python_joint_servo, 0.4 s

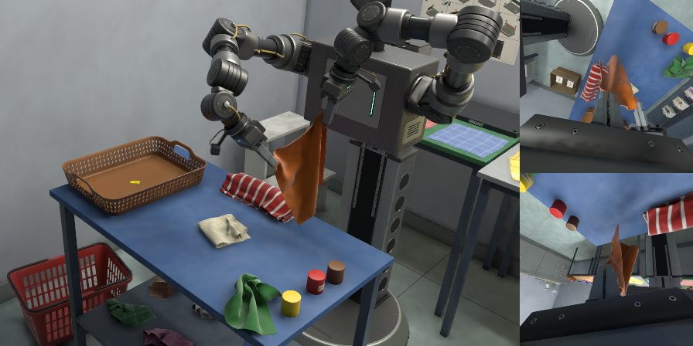R joints 109 4 -113 66 -49 67 11, 528 36 258, -50 49 -71, -41 -86 -31, 2. L joints 138 26 -100 123 -60 39 -59, 390 98 366, 2 -21 -98, 97 23 -3, 2. Torso joints 702. Base. Camera 1591 918 947, -67 -58 -47, -68 73 7
right.servo_j([1.899, 0.069, -1.978, 1.146, -0.860, 1.169, 0.196])
right.gripper.move(0.002)
left.servo_j([2.411, 0.462, -1.748, 2.141, -1.049, 0.676, -1.025])
left.gripper.move(0.002)
torso.move(0.702)
base.move(0.000, 0.000, 0.000)

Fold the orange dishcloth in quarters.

right.servo_j([1.914, 0.058, -1.931, 1.166, -0.795, 0.992, 0.159])
right.gripper.move(0.000)
left.servo_j([2.363, 0.559, -1.728, 2.249, -1.037, 0.619, -0.500])
left.gripper.move(0.000)
